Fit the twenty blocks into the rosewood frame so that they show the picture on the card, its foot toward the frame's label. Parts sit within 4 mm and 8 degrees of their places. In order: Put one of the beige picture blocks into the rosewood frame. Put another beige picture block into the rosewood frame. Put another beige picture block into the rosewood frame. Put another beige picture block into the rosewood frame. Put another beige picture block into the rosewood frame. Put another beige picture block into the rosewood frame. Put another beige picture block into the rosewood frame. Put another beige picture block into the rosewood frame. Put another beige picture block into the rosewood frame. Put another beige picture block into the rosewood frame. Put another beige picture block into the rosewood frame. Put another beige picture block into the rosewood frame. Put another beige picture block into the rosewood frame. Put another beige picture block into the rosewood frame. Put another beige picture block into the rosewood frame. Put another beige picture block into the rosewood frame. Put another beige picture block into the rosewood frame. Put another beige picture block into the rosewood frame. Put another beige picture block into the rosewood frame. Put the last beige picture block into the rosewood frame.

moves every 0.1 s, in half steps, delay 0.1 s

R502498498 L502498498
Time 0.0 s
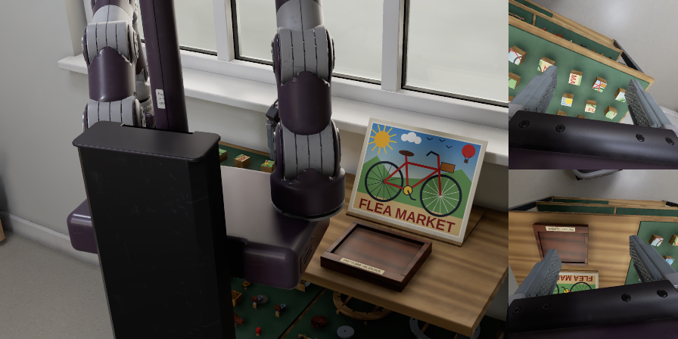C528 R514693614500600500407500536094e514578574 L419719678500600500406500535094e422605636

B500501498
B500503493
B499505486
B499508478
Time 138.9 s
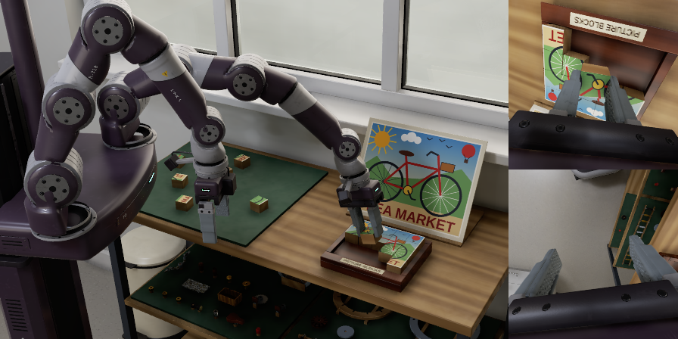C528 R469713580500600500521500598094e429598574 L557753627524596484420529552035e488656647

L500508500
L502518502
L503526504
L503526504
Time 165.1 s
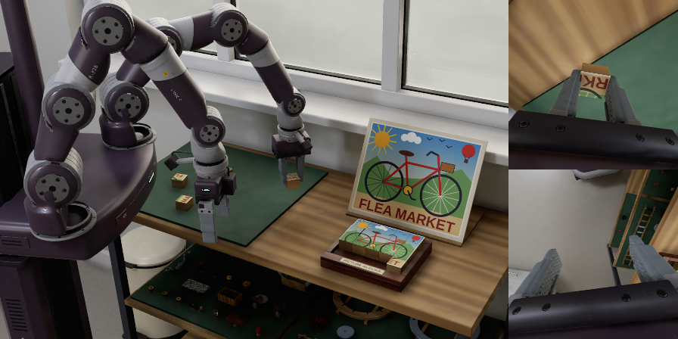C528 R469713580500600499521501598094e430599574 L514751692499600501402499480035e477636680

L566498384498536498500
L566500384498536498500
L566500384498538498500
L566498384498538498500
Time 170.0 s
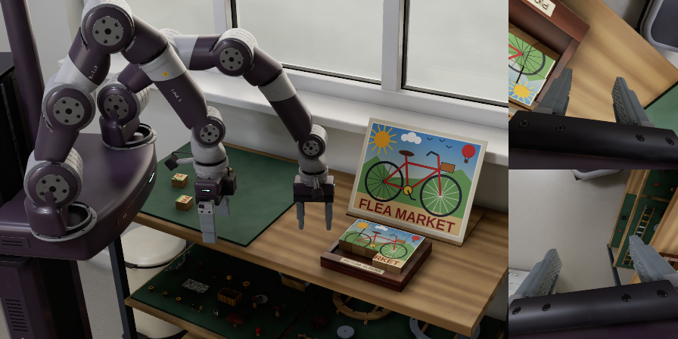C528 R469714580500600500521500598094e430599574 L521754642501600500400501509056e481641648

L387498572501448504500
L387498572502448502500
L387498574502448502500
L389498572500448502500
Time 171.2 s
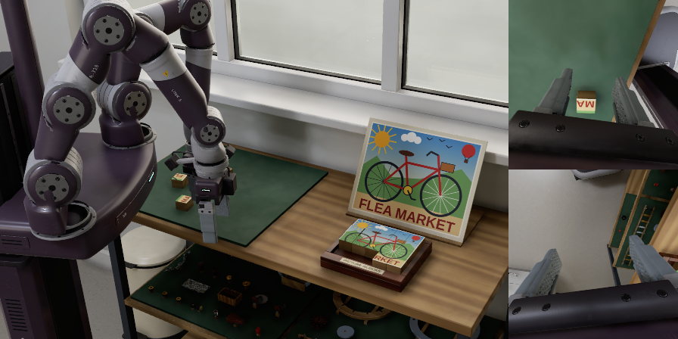C528 R469714580500600500521500598094e430598574 L450756691501600499448499414056e453628691

L435506539502484502500
L461502522
L483500508
L496498501502498502500
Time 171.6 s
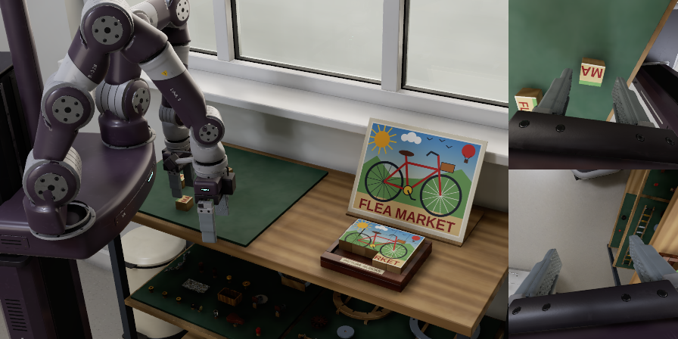C528 R468713580500600500521500598094e430598574 L437758699501600499456499410056e440630704

L500498500502498502500
hold
hold
L498516500
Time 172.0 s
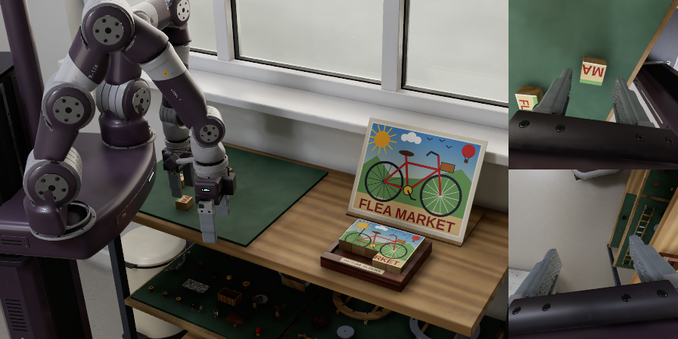C528 R468713580500600499521501598094e430598574 L438757699500600500457500410056e440630704

L496534503
L498540502
L498536500500500500494
L498522500
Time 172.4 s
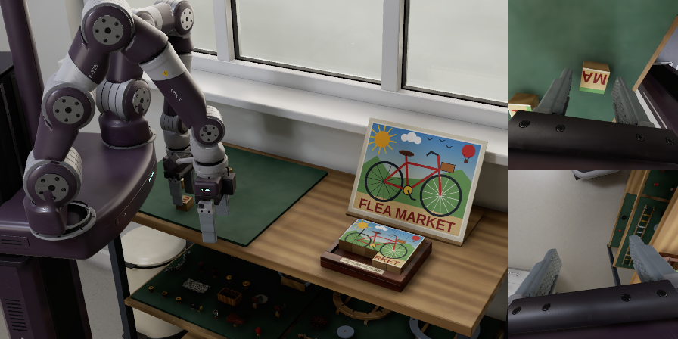C528 R468713580500600499521500598094e430598574 L437765700500600500457500410056e441637707

L498506498502500500479
hold
L500498498
hold
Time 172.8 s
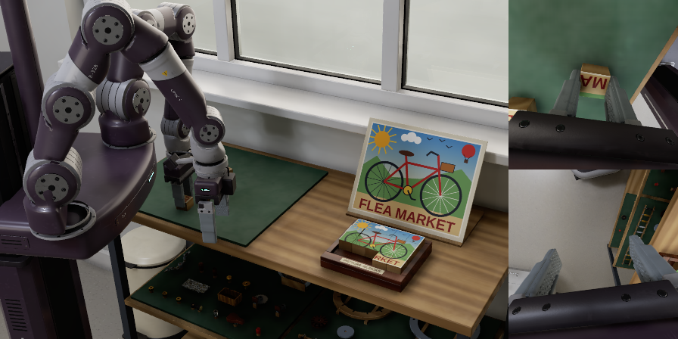C528 R468713580500600499521500598094e430598574 L437767700500600500457500410035e442640708

L500496500500500500492
L502486498
L505470493500502500500
L524446481500506500500
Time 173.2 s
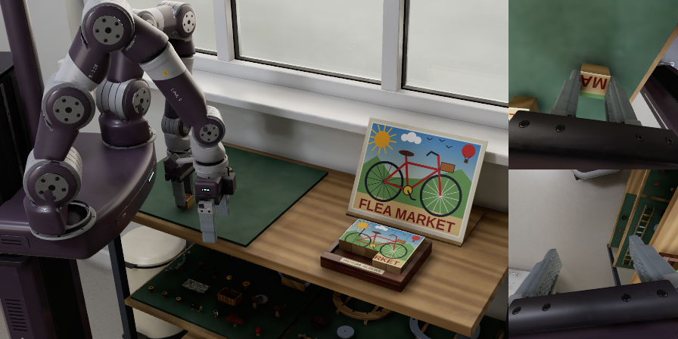C528 R468713580500600499521501598094e430598574 L438765700500600500457500410035e442639707

L546430465500512500500
L571440448498522500500
L592460435498532498500
L603480429498540498500
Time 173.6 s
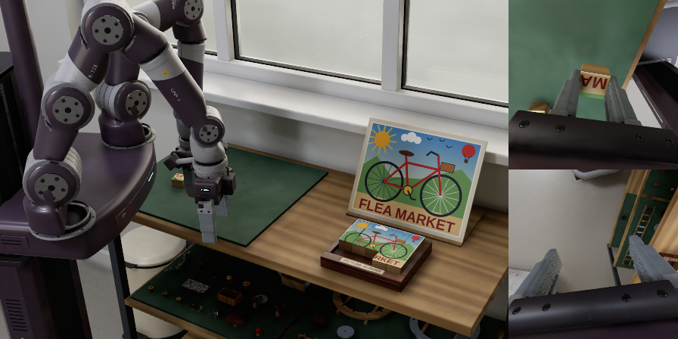C528 R468713580500600499521501598094e430598574 L450752691499600501446500416035e449626693

Re498500500 L607494426498548498500e578496422
Re496500501 L605498429498552498500e583502432
Re496500501 L605500429498554498500e567504432
L607500426498556498500e545508431
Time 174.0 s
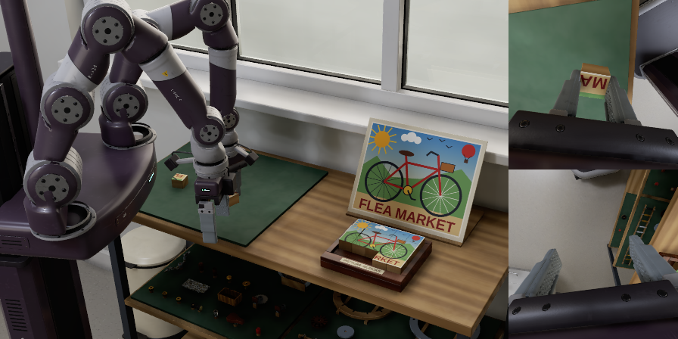C528 R469714580500600499521501598094e430599574 L474751674499600500419500441035e466624674

L609498426500556498500e531514433
L610498424500556498500
L608500424498556498500
L608500424498556498500
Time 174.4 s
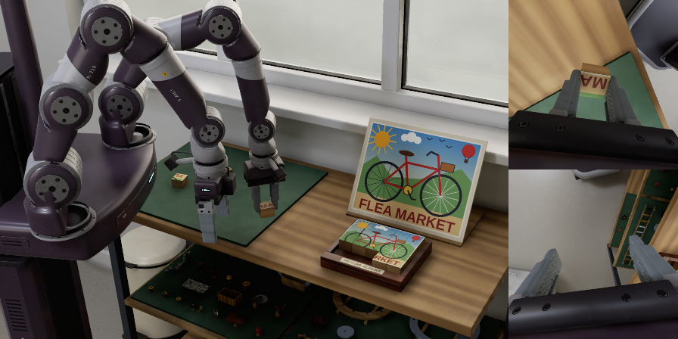C528 R468713580500600499521501598094e429599574 L498751658499600501402500479035e475626660

L608500424498556498500
L610500424497556494500
L610502422495554491500
L612504422492550483500
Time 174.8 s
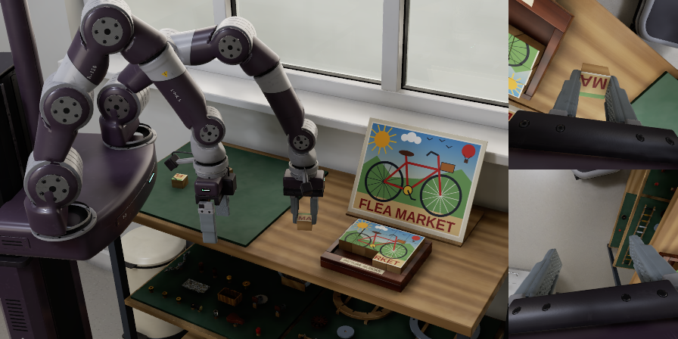C528 R469713580500600499521501598094e429599574 L522751641501600500402501521035e481635649

L612504422488544473500
L605504427486534470500
L592502437486526470500
L563500457489516477500
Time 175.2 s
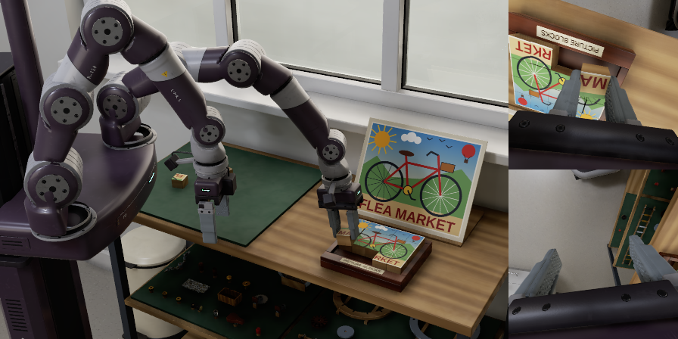C528 R469713580500600499521500598094e429599574 L544752625516598490414519548035e486646643

L535500477494508485500
L515500490497504492500
hold
hold
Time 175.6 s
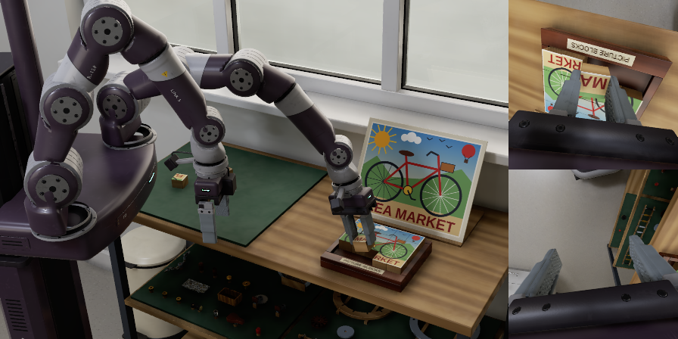C528 R468713580500600500521500598094e429599574 L551753620524596484420529552035e487651642

hold
L502508502
L504518501
L503522504
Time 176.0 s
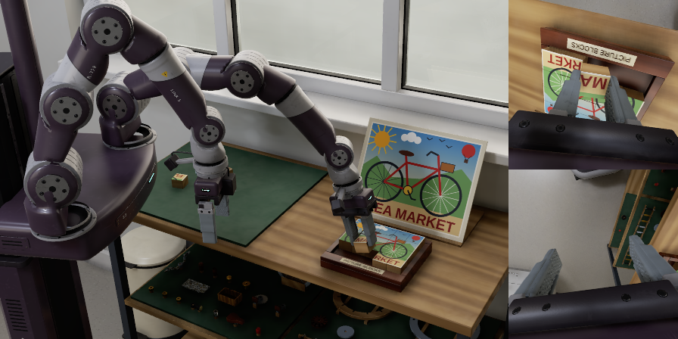C528 R468713580500600500521500598094e429599574 L552754620524596484420529552035e487652642

L503520504
L500516502
L498514502
L498514500
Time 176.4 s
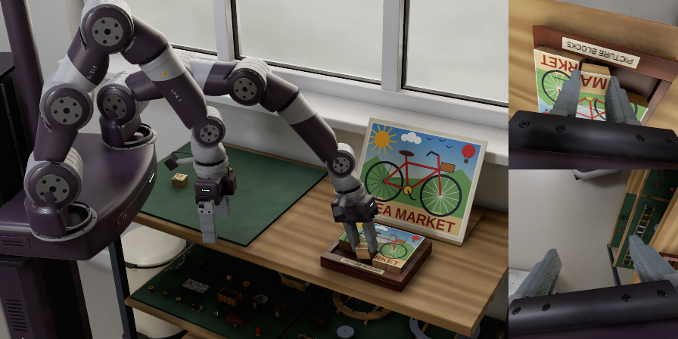C528 R469713580500600500521500598094e429599574 L553759620524596484420529552035e489656642

L498514500
L498510500
L498506500500500500513
L498502498
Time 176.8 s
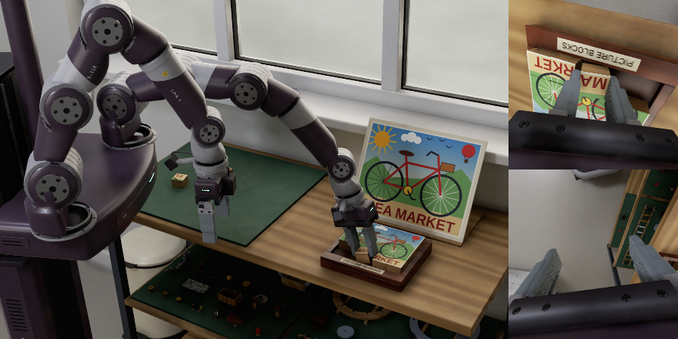C528 R469713580500600500521500598094e429599574 L553762621524596484420529552037e489659642

hold
L498500500
L500500500
L505498495
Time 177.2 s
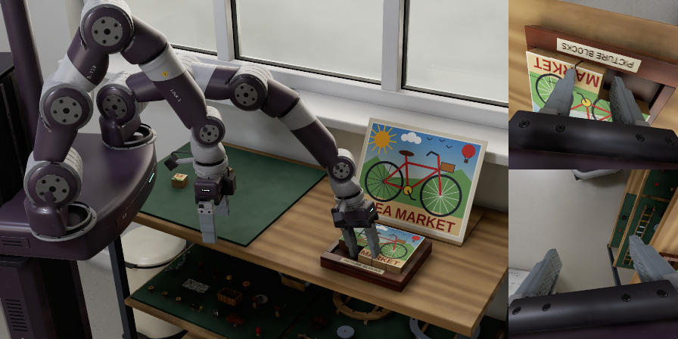C528 R468713580500600500521500598094e429599574 L553762620524596484420529552048e489660642

L511496492
L511496492
L507498493
L503496495500500498500
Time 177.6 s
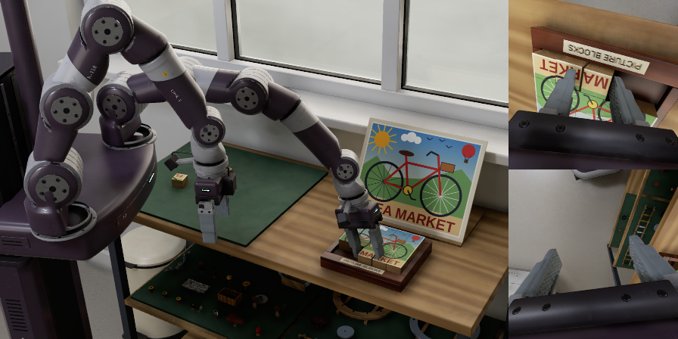C528 R469714580500600500521500598094e429599574 L555762619524596484420529552048e489662641

hold
hold
L496484503
L491472507
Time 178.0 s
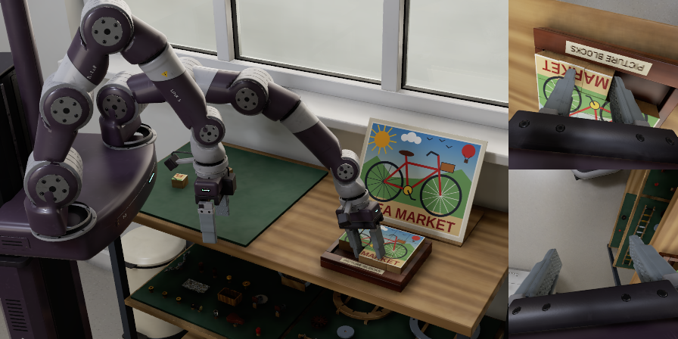C528 R468713580500600500521500598094e429599574 L555762619525596484420529552048e489662641

L480462519503498504500
L471460534506494511508
L450474562509488519500
L427490587512482527500
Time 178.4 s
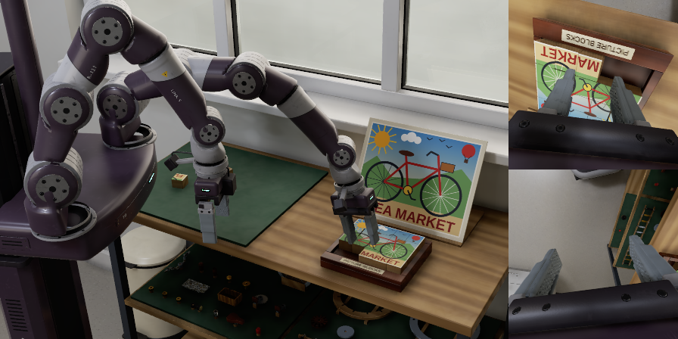C528 R468713580500600500521500598094e429599574 L551754624520597487417524550056e488653643

L416498603514474528500
L412498609514468526500
L412498609509462519500
L416498605506460511500
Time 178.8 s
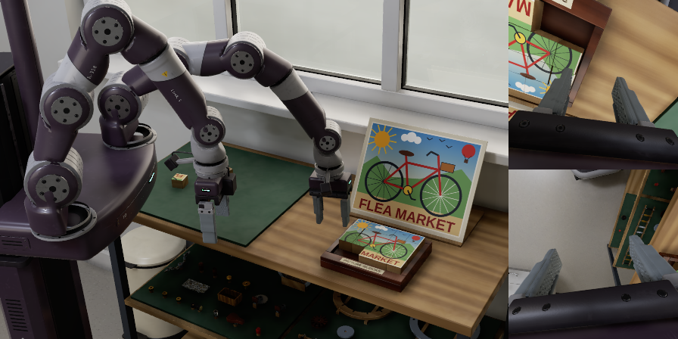C528 R469714580500600500521500598094e429599574 L534754647504600498406504533056e486644651

L416498605503458508500
L416498605503456504500
L416498605502456502500
L418498604502456502500
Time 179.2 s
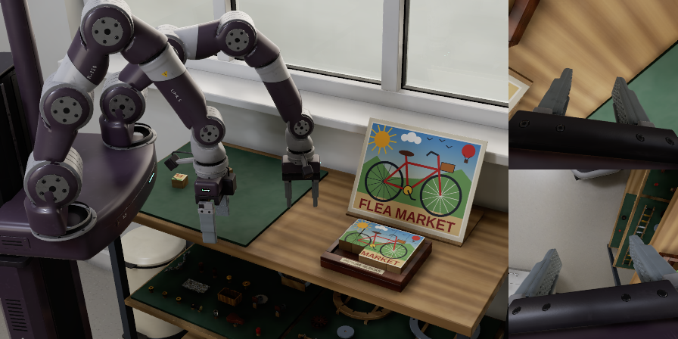C528 R468713580500600500521500598094e429599574 L516754670501600499400501501056e482636665

L418498604502456502500
L417498603500458502500
L417500603500456502500
L418500604502456502500
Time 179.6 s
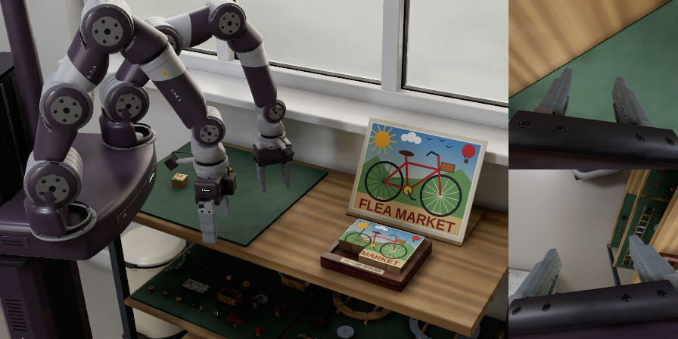C528 R469713580500600500521500598094e429599574 L499754693501600499405500468056e474632682

L418502604502458502500
L419504602502458502500
L419510602502462502500
L419512602502466502500
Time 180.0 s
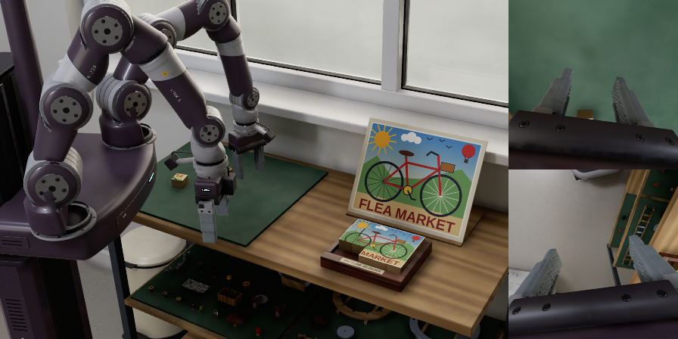C528 R468713580500600500521500598094e429599574 L481755716501600499420500440056e464631699

L423512598502472502500
L431510586502480502500
L450506562502488502500
L469502537502494502500
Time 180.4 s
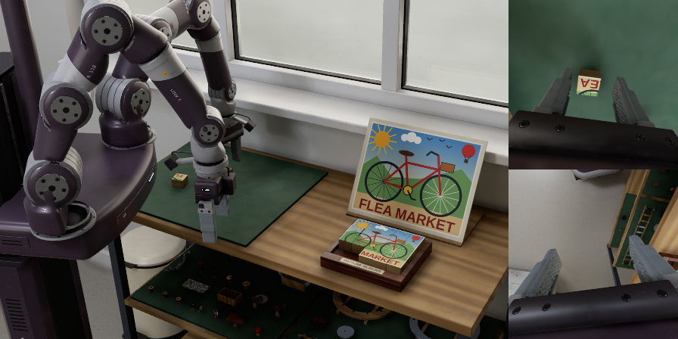C528 R468713580500600500521500598094e429599574 L466758737500600499432500426056e452635714

L486500516
hold
hold
hold
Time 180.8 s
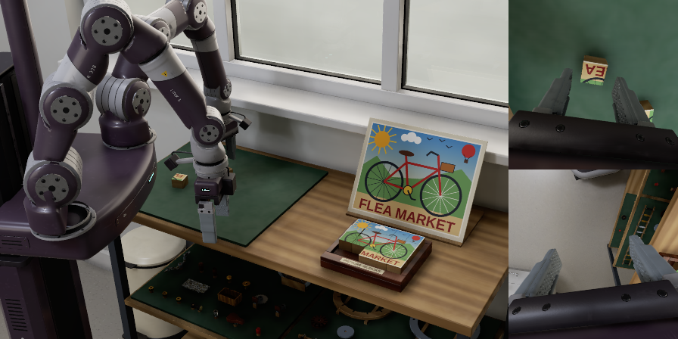C528 R468713580500600500521500598094e429599574 L464758740500600500434500425056e449636717

L498514498
L498530498
L500536498
L500532498502500500494
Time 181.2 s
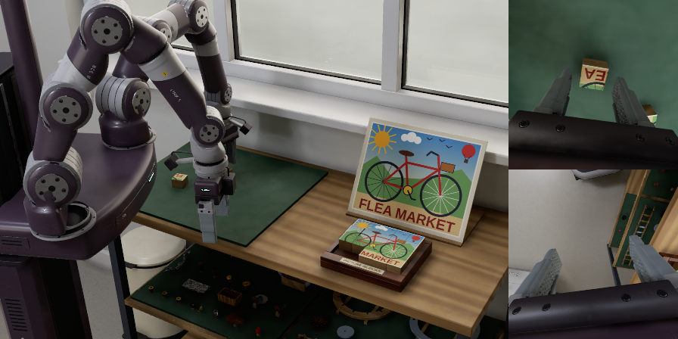C528 R468713580500600499521500598094e429599574 L464763740500600500434499425056e450639718

L498520498
L500504500500500498474
hold
L498498498
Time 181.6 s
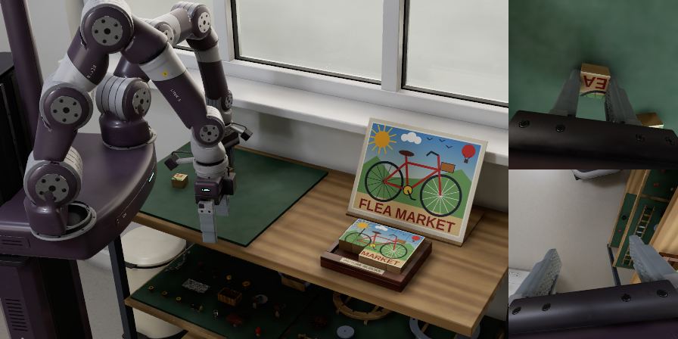C528 R468713580500600499521500598094e429599574 L464766740500600500434500425035e451643719

hold
L498496498500500500493
L499484496
L505470491
L518446471502506500500
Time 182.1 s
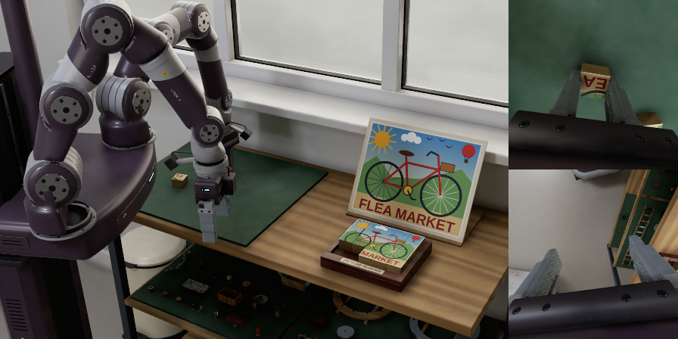C528 R469713580500600499521501598094e429599574 L464765740500600500434500425035e450642719

L533430447500512500500
L552438422498518500500
L565460404498526500500
L572482393498534500500
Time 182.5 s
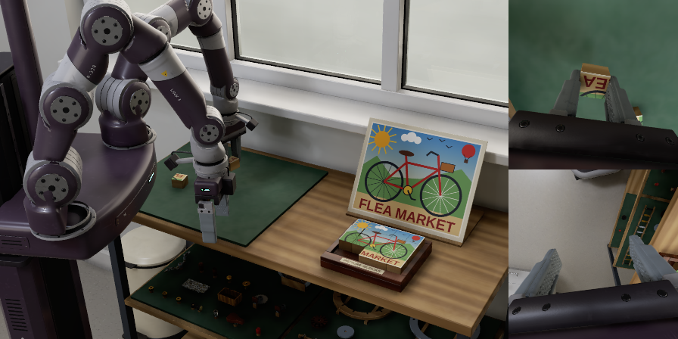C528 R468713580500600499521501598094e430599574 L471753729500600501428501431035e454631709

L573494391498540500500
L573498391498544498500
L571498391498546498500
L571498391498546498500
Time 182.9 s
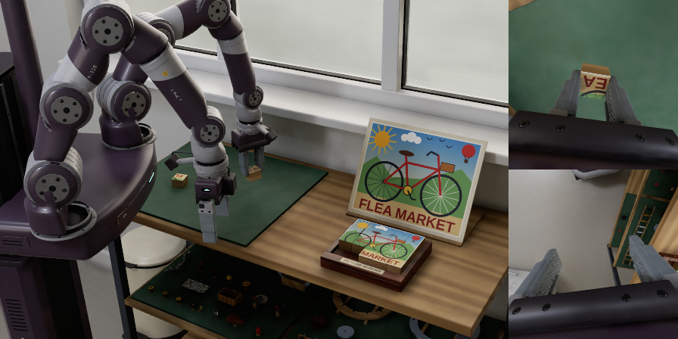C528 R469713580500600499521501598094e429599574 L488751706500600501411500455035e466628692

L573500389498546498500
L575500388498546498500
L575498390498548498500
L575498390498548498500
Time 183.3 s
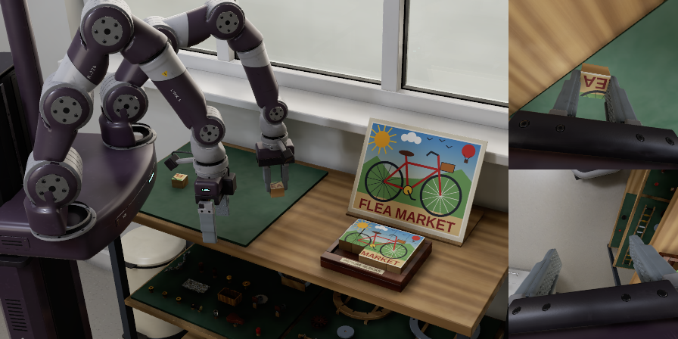C528 R469713580500600499521501598094e429599574 L504751682500600501401500488035e475630675

L575498388498546498500
L573500389495546497500
L577502388495546493500
L579504388490542483500
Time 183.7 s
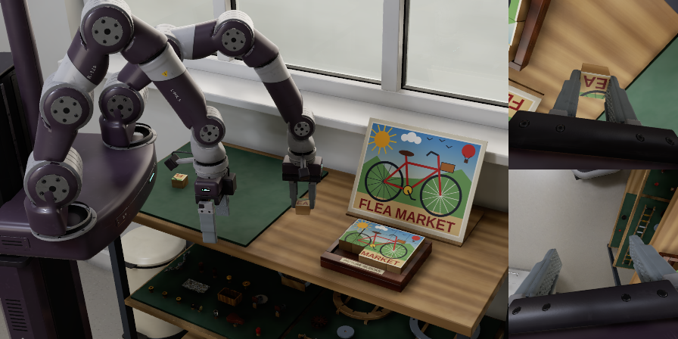C528 R469713580500600499521501598094e429599574 L520751658500600500403500523035e481635659

L579506388486536474500
L574504397486528470500
L566502408486522472500
L547500435489514479500
